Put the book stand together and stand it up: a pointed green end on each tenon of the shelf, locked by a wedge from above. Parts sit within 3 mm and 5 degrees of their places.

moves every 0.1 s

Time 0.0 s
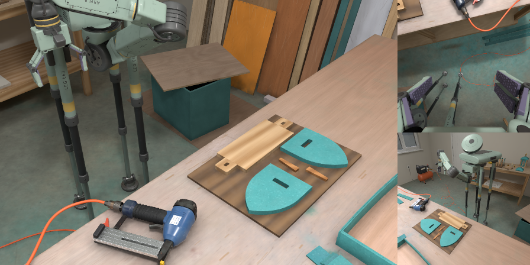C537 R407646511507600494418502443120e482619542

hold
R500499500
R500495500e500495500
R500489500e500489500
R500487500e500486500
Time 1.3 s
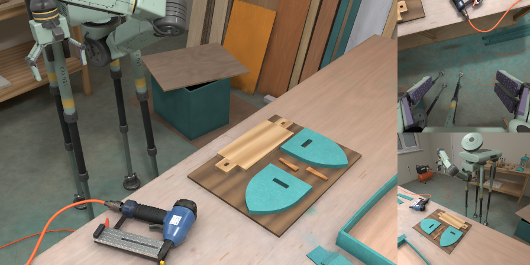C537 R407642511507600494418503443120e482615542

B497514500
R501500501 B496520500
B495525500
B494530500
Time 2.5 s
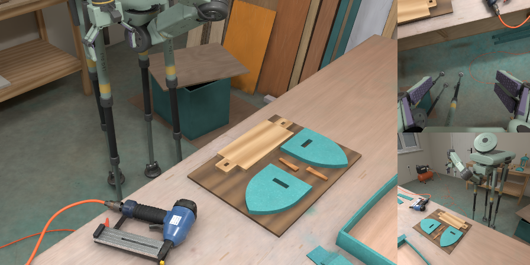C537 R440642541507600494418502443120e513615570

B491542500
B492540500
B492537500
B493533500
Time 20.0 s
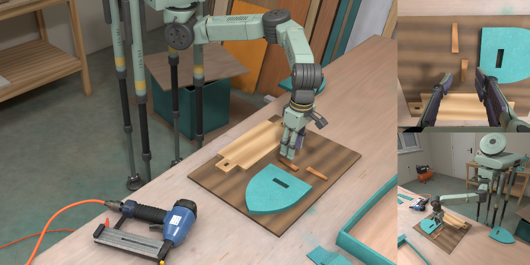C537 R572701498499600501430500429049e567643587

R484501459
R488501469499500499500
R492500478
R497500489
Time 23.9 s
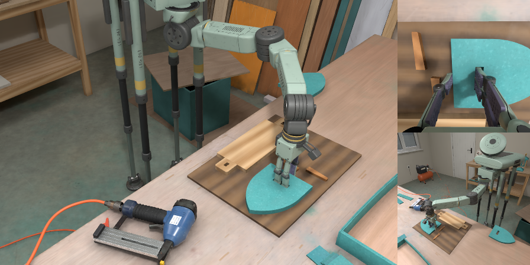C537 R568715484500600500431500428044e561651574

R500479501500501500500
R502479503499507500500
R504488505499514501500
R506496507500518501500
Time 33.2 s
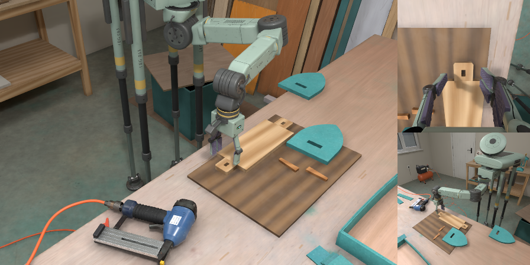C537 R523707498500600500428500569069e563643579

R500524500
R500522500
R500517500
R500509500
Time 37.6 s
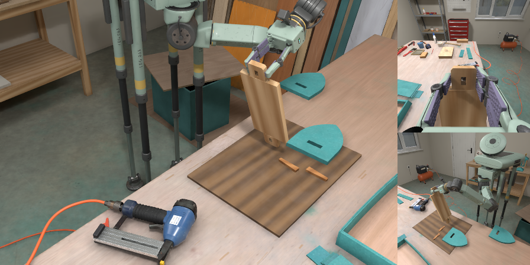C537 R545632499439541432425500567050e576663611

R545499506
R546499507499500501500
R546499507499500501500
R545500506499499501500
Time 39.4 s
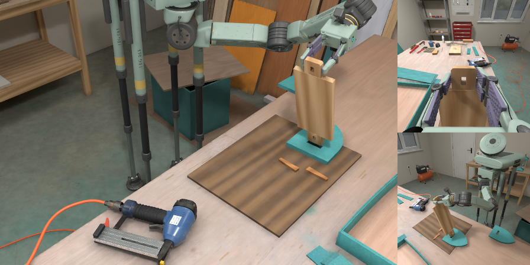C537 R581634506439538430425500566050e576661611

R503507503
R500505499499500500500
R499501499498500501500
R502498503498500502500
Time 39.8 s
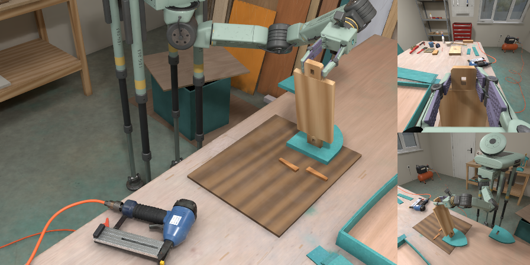C537 R581636506439536430425500566050e576663612

R507497508497500503500
R511495512496500504500
R513495515495500505500
R513495516494500505500
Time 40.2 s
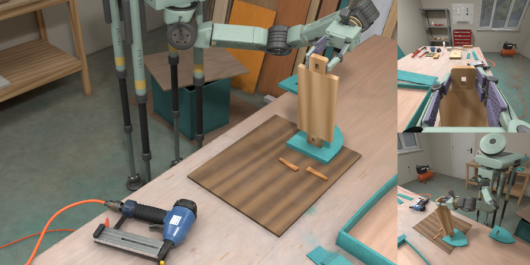C537 R586634511437528428425500566050e576666614

R514497516494500505500
R514497516494500505500
R514497515495500505500
R514498516495500505500
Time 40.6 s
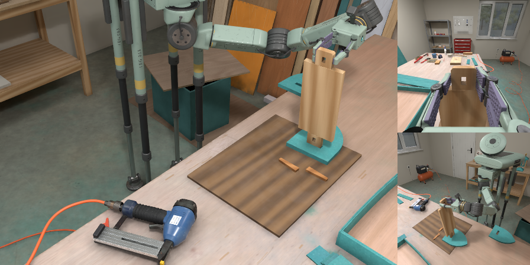C537 R591633517436519426425500566050e576670617

R513499515495500504500
R512500514495500504500
R510500511496501504500
R507501508497501503500
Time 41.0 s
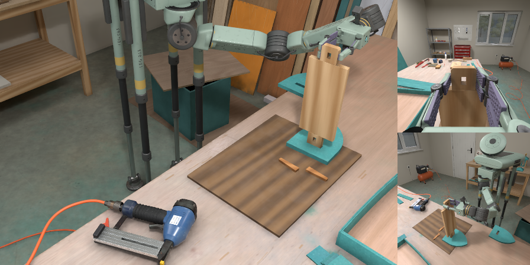C537 R596633523434509425425500566050e576674618

R504502505498500501500
R503503504498500501500
R503503503
R503503503499500501500
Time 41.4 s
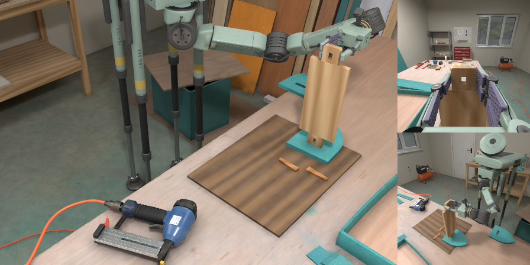C537 R598635525434507425425500566050e576675619

R502503503499500501500
R502502503
R502502503
hold
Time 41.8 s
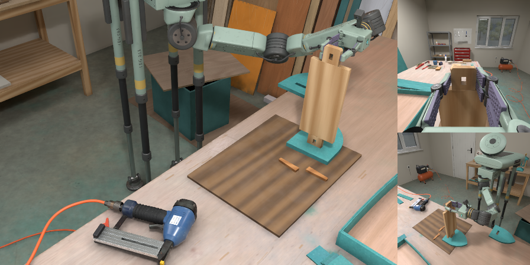C537 R599636526434505425425500566050e576676619

hold
hold
R500500500500500500522
hold
hold
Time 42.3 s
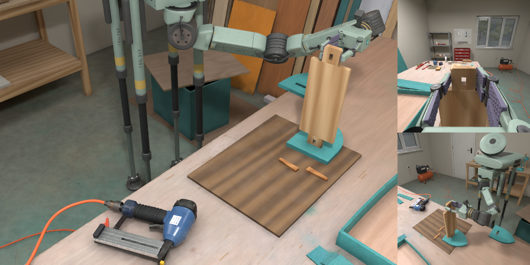C537 R599636526434505425425500566054e576677619

hold
hold
hold
hold
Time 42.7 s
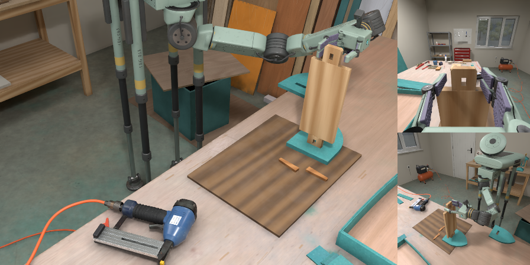C537 R599636526434505425425500566072e576677619

hold
R506499507
R512498514
R518495520
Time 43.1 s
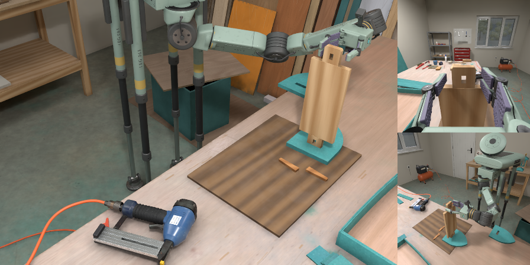C537 R601636529434505425425500566072e576675620

R519492521
R516490517
R510490511
R504494505
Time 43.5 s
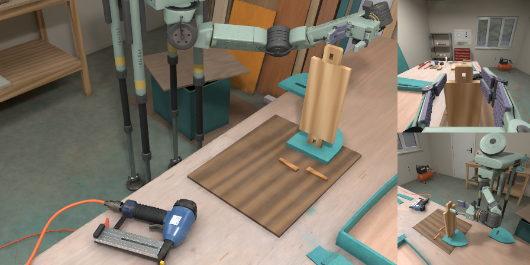C537 R607632536434505425425500566072e577669621

hold
hold
hold
hold
B497498503
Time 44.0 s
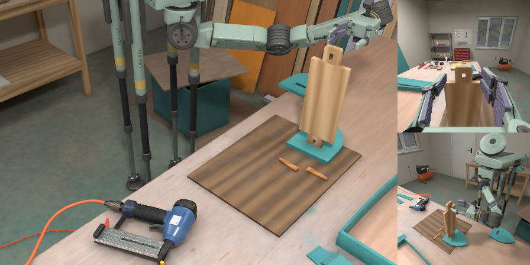C537 R608632536434505425425500566072e577669621

B487492511
B473484524
B461477534
B456473539
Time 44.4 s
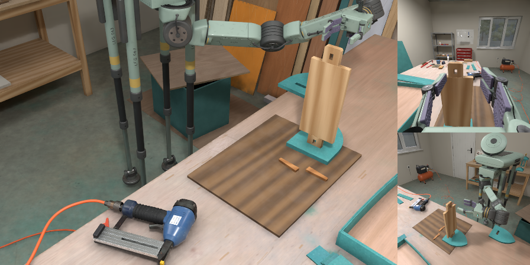C537 R606632551438505421421500562072e570669633

R500499501 B460475536
B468480529
B483489516
hold
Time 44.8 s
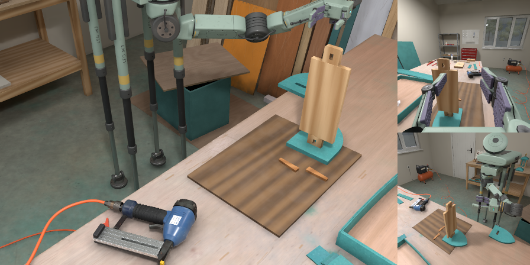C537 R601631572446505416416500554072e559669650

hold
hold
hold
hold
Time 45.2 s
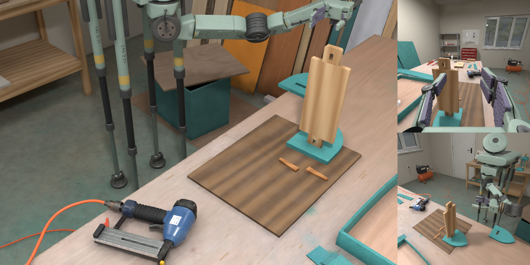C537 R602632571445505416416500555072e559669650

hold
hold
hold
R502500511501499502500
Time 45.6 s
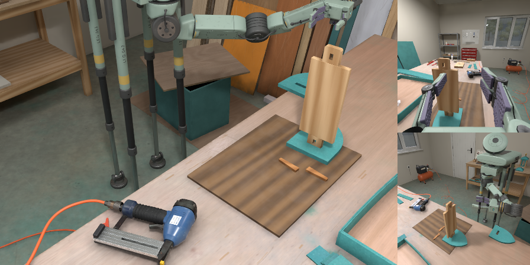C537 R602632571445505416416500555072e559669650

R504500524503497505496
R507500539505495509500
R508502547507494511493
R508506552508493513500
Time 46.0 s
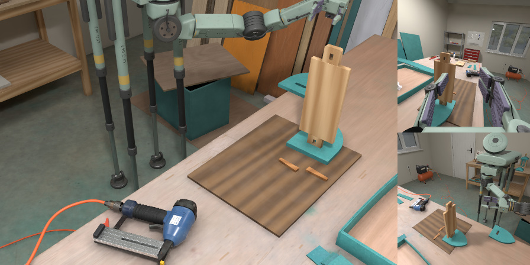C537 R605632588451505413413484547064e557671660

R507511552508493514496
R507516553507492516500
R507519551507492517495
R507522549507492517500
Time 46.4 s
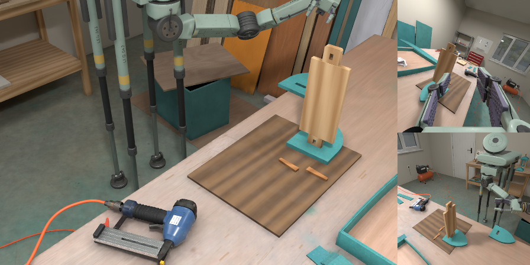C537 R607639609461504408415460534056e552676674

R505523546507493516495
R505526545506492517500
R504528540506492517496
R504531538505492517500
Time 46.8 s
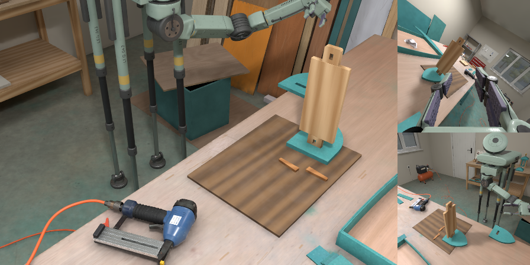C537 R609650627471504404425437520049e545683685

R504532537505492517496
R503535535504492517500
R502538533504492518496
R502539530503493517500
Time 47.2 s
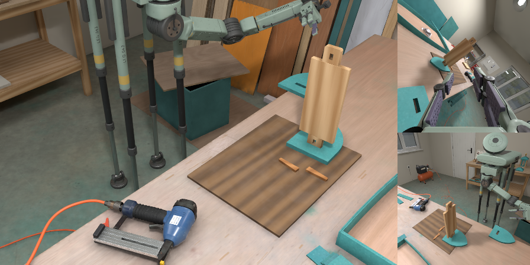C537 R610665642482503402442419509042e537691693

R501541528503492517496
R501544526502492517500
R500547524501492518500
R499550522501492518500
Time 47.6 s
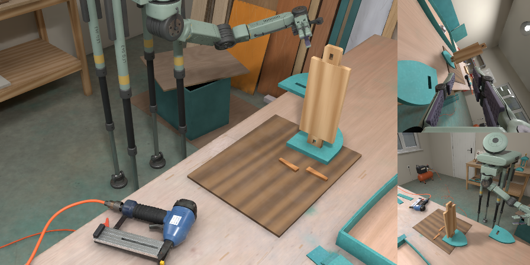C537 R610684652493501400463407502038e529699697

R499552519501492518500
R498553516500492518500
R498553512500492517497e481520502
R497552507500493515500
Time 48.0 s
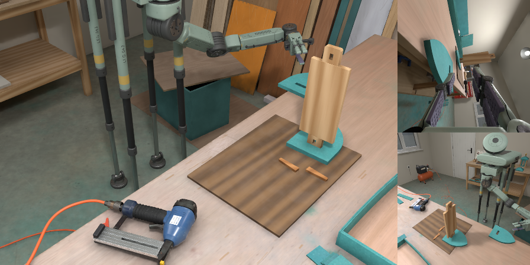C537 R610706658504500400488401499037e520709698

R496546503499495512500
R497536501499496509500
R498525501500497506500
R499512501
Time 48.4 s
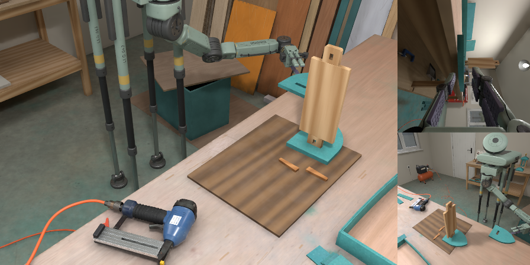C537 R608720659510500400500400500035e516715697

hold
R500500499
hold
hold
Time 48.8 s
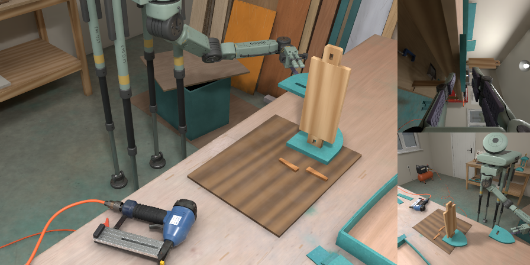C537 R608720659510500400500400500035e515715696

R500500500500500501500
hold
hold
R504501491
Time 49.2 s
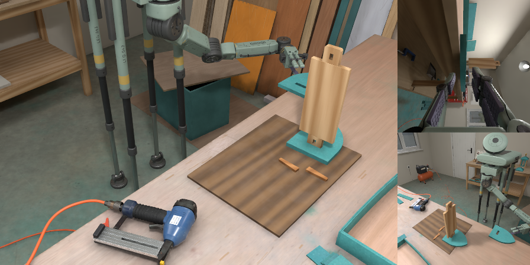C537 R608720659510500400500400500035e515715696

R508502481500501499500
R509502475
R507501477
R504500480
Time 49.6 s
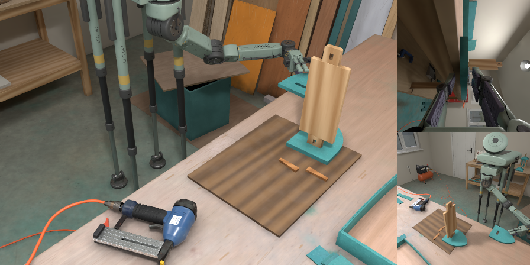C537 R612721649508500400500400500035e518716693

R502500483
R501500490
R500500494499500500464
hold
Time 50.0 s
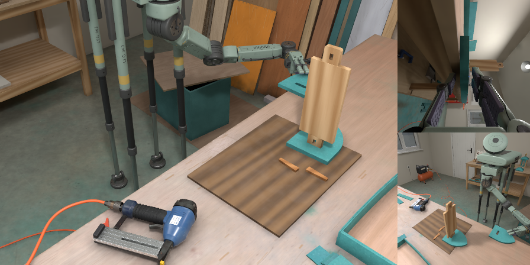C537 R612721647509500400500400500032e517717693

R501499494499501500500
hold
hold
hold
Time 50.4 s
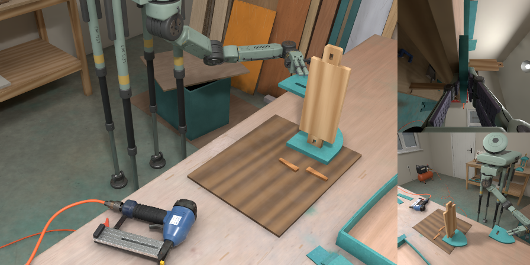C537 R612721647508501400500400499015e518717693

R501501495
hold
hold
hold
R501490494
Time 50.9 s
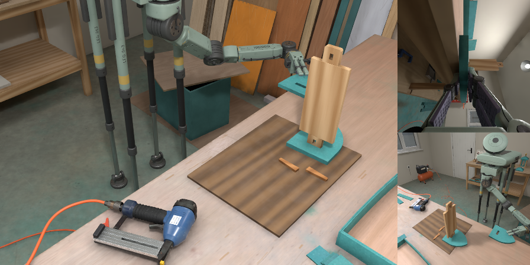C537 R612721647508500400500400500015e518717693

R501478493
R501463489499500499500
R501456484499499498500
R499453481500499498500
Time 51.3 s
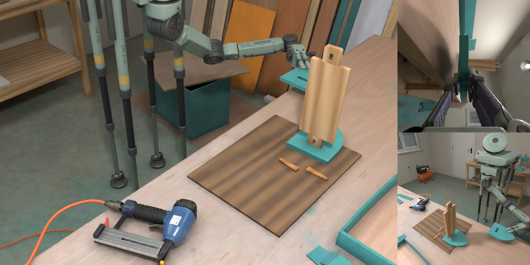C537 R612709642509501400500400499015e517716694

R498451477501499498500
R497451473501500498500
R498453472500500498500
R498453469500500498500
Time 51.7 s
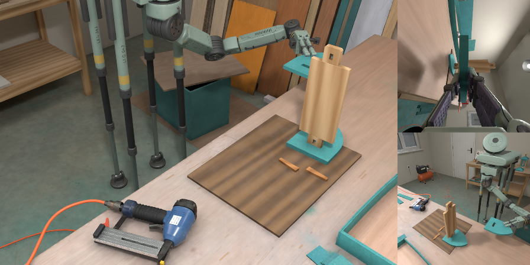C537 R611689632509504401497400496015e519712696

R498454469501499498500
R498455469501499498500e511482505
R497455469501499497500
R497456468501499497500
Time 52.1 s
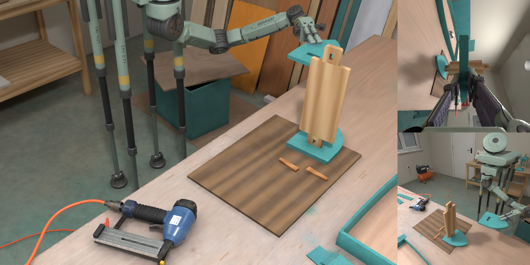C537 R611670619511506401494400493015e524704698

R498456467501499498500
R498457466501499498500
R498458465501499497500
R498459464501499497500
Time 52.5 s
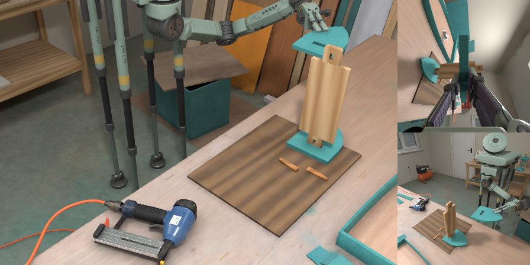C537 R610652604513509401490401490015e532693697

R497459464501499498500
R497459462502499498500
R497461462502499497500
R498463461502499497500
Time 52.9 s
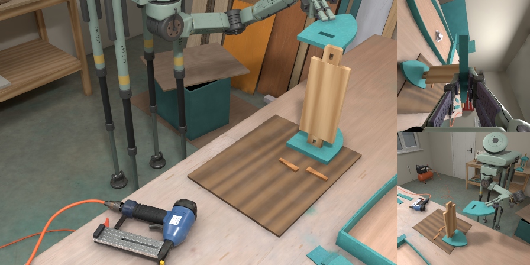C537 R609635588514513402487402485015e541679693

R498463460501499497500
R497465459501499497500
R497465456502498497500
R498469455502498497500
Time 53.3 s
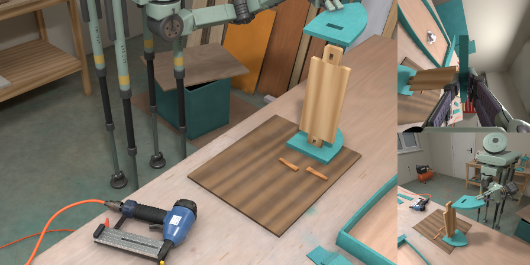C537 R608621571516516403484403482015e548663685

R496474454502499497500
R492487459503499497500
R487497465503499496500
R483506472502499496500
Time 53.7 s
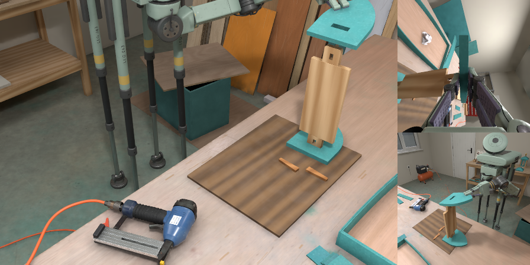C537 R604614553518520404479405476015e552651676

R482510477502500497500
R483511482502500498500
R486509487
R492505493501500499500
